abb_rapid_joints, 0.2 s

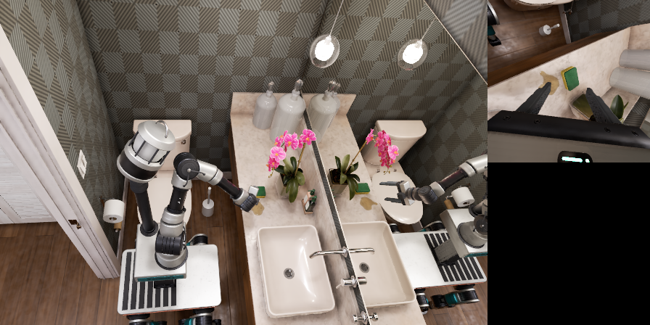R joints -78 36 -70 125 93 57 -22, 451 289 146, 27 55 -79, 36 70 62, 89. Torso joints 208. Camera 96 -607 1745, 17 57 -81, 99 -11 13
MoveAbsJ [-78.4,36.2,-69.7,125.1,92.8,56.8,-22.0], vmax, fine, tool0;
g_MoveTo 89.1;
Set_torso [208.4];

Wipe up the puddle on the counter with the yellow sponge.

MoveAbsJ [-85.9,38.9,-71.3,124.4,89.9,50.4,-23.6], vmax, fine, tool0;
